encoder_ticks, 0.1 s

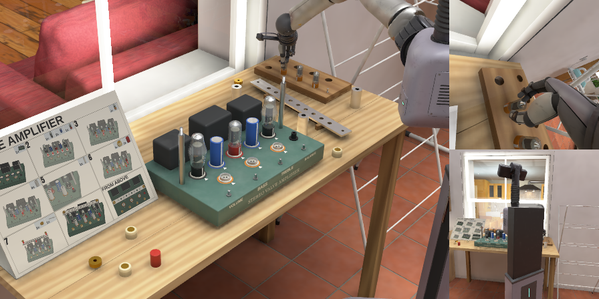R joints 124 56 -8 67 97 44 -73, 391 -629 68, 0 0 -100, -18 -98 0, 27, tips 13 18 104, 20 58 106, 5 58 105, -8 34 55. Torso joints 817. Base. Camera 493 1513 1080, 4 -84 -54, -100 -6 2
3458,2687,1960,2813,3155,2547,1215,27,13,18,104,20,58,106,5,58,105,-8,34,55,817,0,0,2048

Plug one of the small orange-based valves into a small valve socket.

3448,2688,1965,2809,3155,2542,1217,19,13,22,104,20,52,106,5,53,105,-8,34,55,817,0,0,2048
